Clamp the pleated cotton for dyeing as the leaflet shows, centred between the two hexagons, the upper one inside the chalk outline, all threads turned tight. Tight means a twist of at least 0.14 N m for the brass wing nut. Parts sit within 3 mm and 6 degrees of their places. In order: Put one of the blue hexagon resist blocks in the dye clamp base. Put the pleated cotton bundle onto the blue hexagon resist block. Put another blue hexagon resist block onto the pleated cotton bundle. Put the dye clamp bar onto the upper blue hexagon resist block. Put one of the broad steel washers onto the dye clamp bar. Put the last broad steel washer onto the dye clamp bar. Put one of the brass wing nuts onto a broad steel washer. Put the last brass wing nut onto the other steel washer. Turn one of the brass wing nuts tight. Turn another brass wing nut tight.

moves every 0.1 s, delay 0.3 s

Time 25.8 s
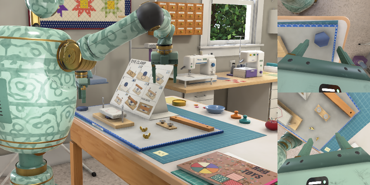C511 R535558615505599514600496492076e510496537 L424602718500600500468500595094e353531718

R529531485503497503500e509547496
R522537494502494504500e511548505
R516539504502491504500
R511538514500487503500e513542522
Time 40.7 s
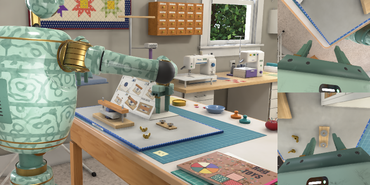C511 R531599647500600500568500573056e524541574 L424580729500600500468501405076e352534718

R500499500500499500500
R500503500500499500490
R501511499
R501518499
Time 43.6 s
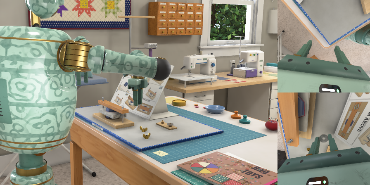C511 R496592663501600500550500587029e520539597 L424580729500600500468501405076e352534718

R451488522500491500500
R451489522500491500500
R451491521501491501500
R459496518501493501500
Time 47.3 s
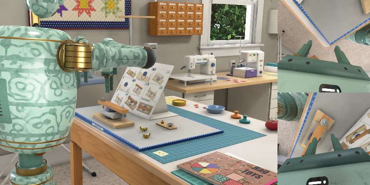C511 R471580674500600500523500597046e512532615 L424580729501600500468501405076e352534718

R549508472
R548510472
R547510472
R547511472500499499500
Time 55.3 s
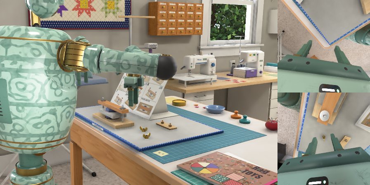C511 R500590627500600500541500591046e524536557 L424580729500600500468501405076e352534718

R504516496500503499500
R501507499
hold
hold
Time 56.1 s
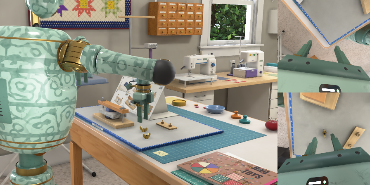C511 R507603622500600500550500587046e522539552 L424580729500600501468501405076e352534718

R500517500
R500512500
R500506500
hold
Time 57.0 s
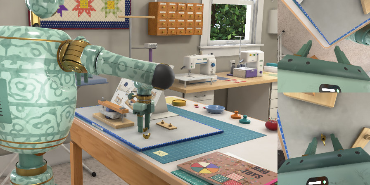C511 R508614622500600500555500583046e522543553 L424580729500600500468501405076e352534718

R500500500
hold
hold
R500493500500499500500
R500482500500498500500
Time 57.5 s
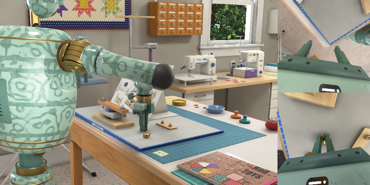C511 R508614622500600500555500583015e522542553 L424580729500600500468501405076e352534718

R499470500500494500500
R498461501500490500500
R495457505500486500500
R490459511499483500500
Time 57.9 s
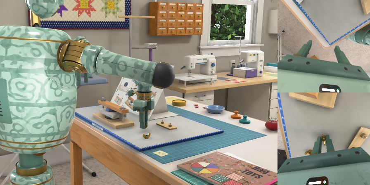C511 R508607622500600500551499586015e522540552 L424580730500600500468501405076e352534718

R483465518499481500500
R476472525499481500500
R472480529500482500500
R470486531500482500500
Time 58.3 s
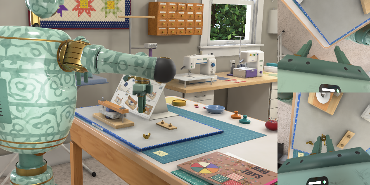C511 R504590627500600500530500596015e524536557 L424580729500600501468501405076e352534718

R468490532500482500500
R468493533500482500500
R468495533501482500500
R468497533501482501500
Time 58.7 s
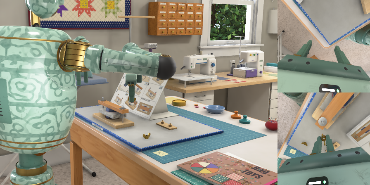C511 R491583640500600500502500600015e525536577 L424580729500600501468501405076e352534718

R468498533501482501500
R468498533501482500500
R468499533501482500500e479507543
R468500533501482500500e476509541
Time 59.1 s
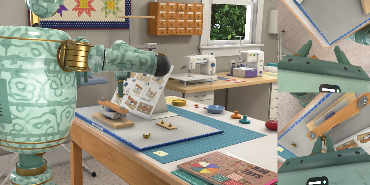C511 R478582655500600500475500597015e520537598 L424580729500600501468501405076e352534718

R468501533501482500500e474508538
R469502533501483500500e472508535
R473504528501485500500e475509528
R480507520501488500500e480512519
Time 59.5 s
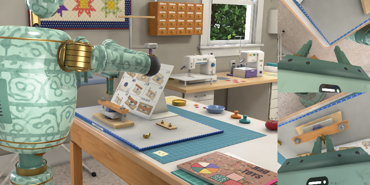C511 R464582670500600499450501586015e510540616 L424580730500600501468501405076e352534718

R489507511501492500500
R496504504
hold
hold
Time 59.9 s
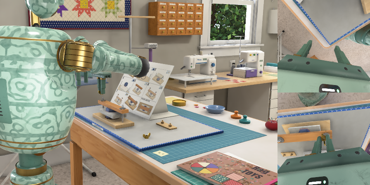C511 R455584679500600499434501576015e501544626 L424580730500600500468501405076e352534718

hold
hold
hold
R501500499
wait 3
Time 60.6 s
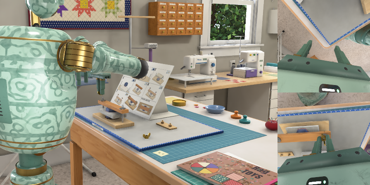C511 R455584679500600500434500575015e501544626 L424580730500600500468501405076e352534718

R505502504
R509504508
R507504506
R503504503
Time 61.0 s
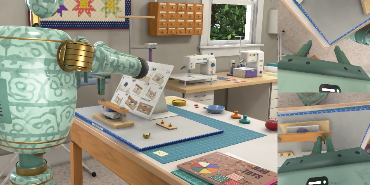C511 R456585680500600500434500575015e501545626 L424580730500600500468501405076e352534718

R500505501
R499506500
R500507499
R500507499
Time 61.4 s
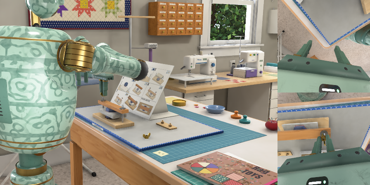C511 R458587682500600500434500575015e500546626 L424580730500600500468501405076e352534718

R500506499500500500500
hold
R501502500
hold
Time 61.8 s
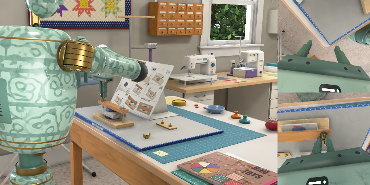C511 R458589682500600500434500575015e500548625 L423580729501600501468501405076e352534718

hold
R501500500500500500531 L500499500500500500470
hold
hold
hold
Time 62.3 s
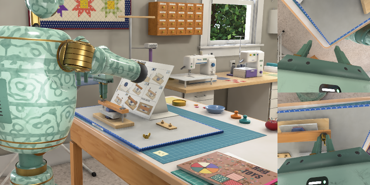C511 R458590682500600500434500575015e500549625 L423580730501600500468501405070e352534718

R499497499
R500486499
R501473498500501500500 L501500497500499500500
R504462493500503500500 L508499488500496500500
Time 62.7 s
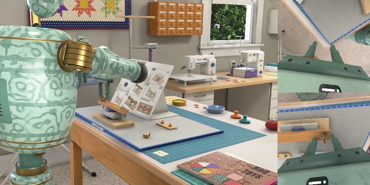C511 R458590682500600500434500575046e500549625 L424580730500600500468501405046e352534718

R509457485500505500500 L515499477500492500500
R518468471500506500500 L523499466500488500500
R526485459499506500500e529488466 L529499458500485500500
R530499453499506500500 L532499455500483500500
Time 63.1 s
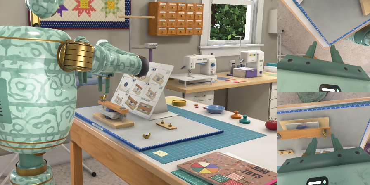C511 R459577680500600500436500577046e505536624 L426580726500600500472500404046e355535718

R530507453499506500500 L532499454500483500500
R529512453499507500500 L532500454500483500500
R529514453499507500500 L531500454499483499500
R529516453499506501500 L531500455499484499500
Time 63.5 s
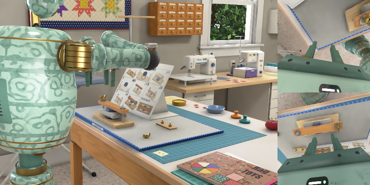C511 R470572663500600501444499583046e517534606 L438580709500600501495501400046e369538715

R528517454499506501500e511513441 L529501458500485500500
R528518454499506500500 L522504468500488500500
R528519454499506499500 L514506479500491499500e517514486
R527519455499507500500 L506504489e508512492
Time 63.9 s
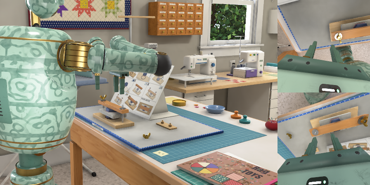C511 R483578643499600501452499588046e524538582 L451580689500600500520500402046e385541707

R527519456500507500500
R528520456500506500500
R528521456499506500500
R526522458499506500500
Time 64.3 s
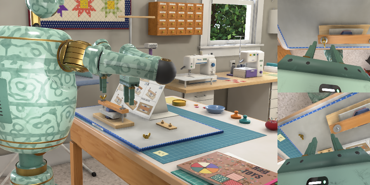C511 R495587623499600500461499592046e523538553 L457582681500600500531500405046e390544704

R524522462500506499500
R517521473500505499500
R510519484500503500500
R504511493
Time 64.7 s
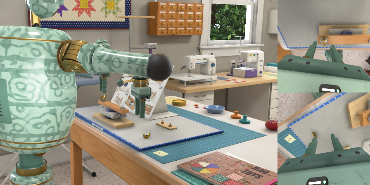C511 R506596605499600500470500595046e515528532 L457582681500600500530500405046e390544704

R501503498
hold
hold
hold
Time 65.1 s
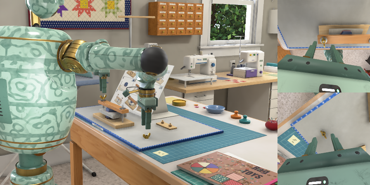C511 R510603598499600500473500596046e513526530 L457582681500600500530500405046e390545704

hold
R499500500 L500500500
R498500501
L500500500
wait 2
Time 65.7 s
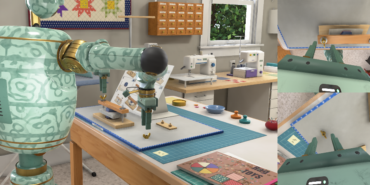C511 R510603599500600500473500596046e513526530 L457582681500600500530500405046e390545704

R502507500500502500500 L500508500
R503515499 L500517500500499500500
R502520499500502500500 L500520500
R501520500 L499517500
R500516500 L499510500
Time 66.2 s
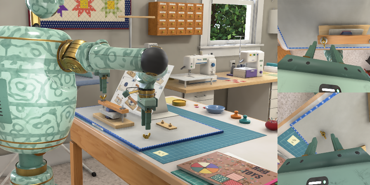C511 R511605599500600500475500597046e514527531 L457585681500600500530500405046e390547703

R499511500
R500506499
hold
hold
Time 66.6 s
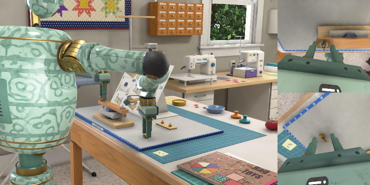C511 R511613599500600500476500597046e515530532 L457591681500600500531500405046e389550702

hold
R499499500500500500460
R500499500500500500460
R500500500500500500460
R500500500500500500484
